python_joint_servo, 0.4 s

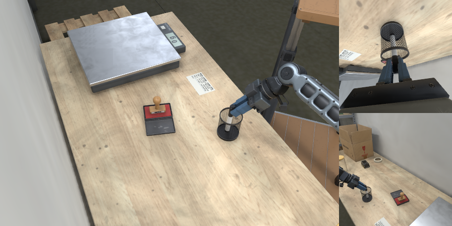R joints -12 94 80 140 -64 -70 -61, 559 -396 127, 19 -63 -75, 96 30 0, 18. Torso joints 255. Camera 1347 -342 954, -63 -24 -74, -35 94 0
arm.servo_j([-0.216, 1.645, 1.404, 2.446, -1.125, -1.225, -1.066])
arm.gripper.move(0.018)
torso.move(0.255)

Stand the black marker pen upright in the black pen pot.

arm.servo_j([-0.215, 1.645, 1.423, 2.453, -1.100, -1.223, -1.084])
arm.gripper.move(0.012)
torso.move(0.256)
